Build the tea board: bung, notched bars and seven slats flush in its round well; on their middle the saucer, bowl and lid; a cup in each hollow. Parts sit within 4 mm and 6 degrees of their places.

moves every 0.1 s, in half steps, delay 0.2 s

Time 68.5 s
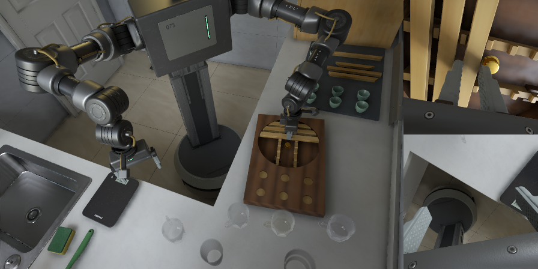C551 R420680360500600500406500465110e372595395 L556738427500600500474500403022e593641467

L541456540500502500509
L567472563500504500500
L587484582
L597492592502504499500e560482616
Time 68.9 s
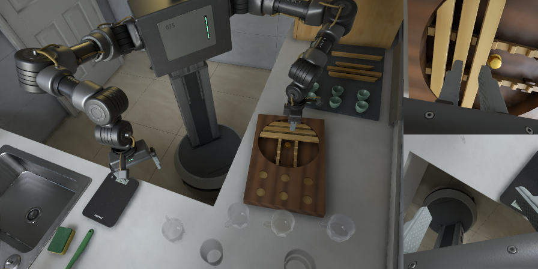C551 R420680360500600500406500465110e372595395 L564729434500600499473499404029e600635476

L600496595502504499500
L597498592500506500500
L597498592
L597498594500504500500
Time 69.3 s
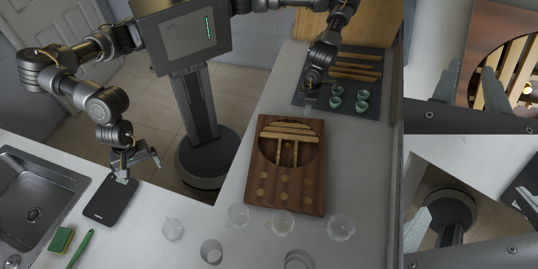C551 R420680360500600500406500465110e372595395 L583728453500600500470500405031e611633501

L597498594502504499500
L599498593502504499500e507494613
L598498592500504500500e501492606
L598498592500506500500
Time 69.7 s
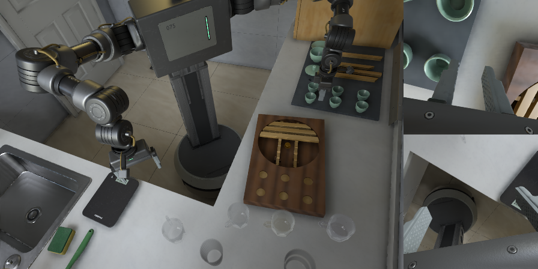C551 R420680360500600500406500465110e372595395 L603727472500600500467500405031e614633526

L597500594
L597498594499504498500
L599498593499504498500
L599498593501506498500
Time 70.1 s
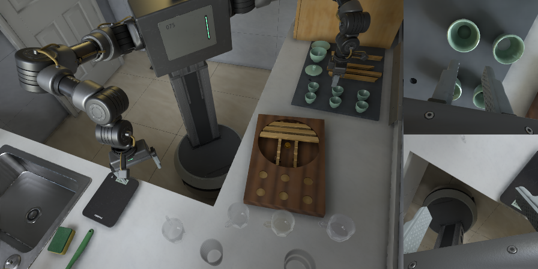C551 R420680360500600500406500465110e372595395 L623727491500600500465500406031e612633545

L597498592502506499500
L594498589
L590498584500504500500
L576498573
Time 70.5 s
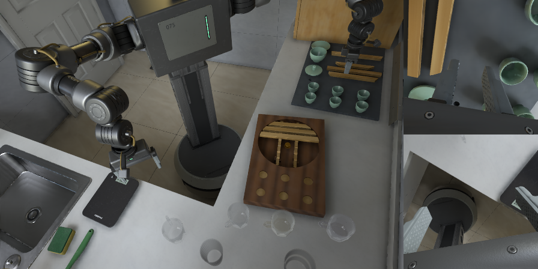C551 R420680360500600500406500465110e372595395 L642727510499600500462500408031e609633555

L561498557499504498500
L543498539
L528498523
L513500509
